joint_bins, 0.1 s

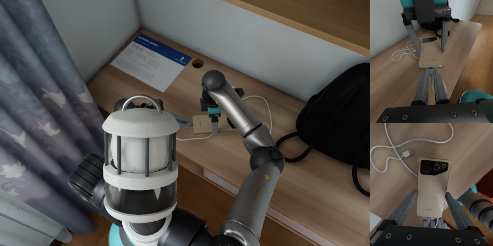R joints 77 0 -73 72 -108 103 121, 428 80 88, 0 -2 -100, -80 -60 2, 74. L joints 1 15 21 129 66 -96 142, 373 153 91, 50 -66 -55, -79 -61 1, 10. Torso joints 186. Camera -70 -190 1073, 39 31 -87, 55 -84 -5

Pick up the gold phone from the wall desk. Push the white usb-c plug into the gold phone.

128 128 128 128 128 128 128 205 128 127 128 127 128 130 127 1 128
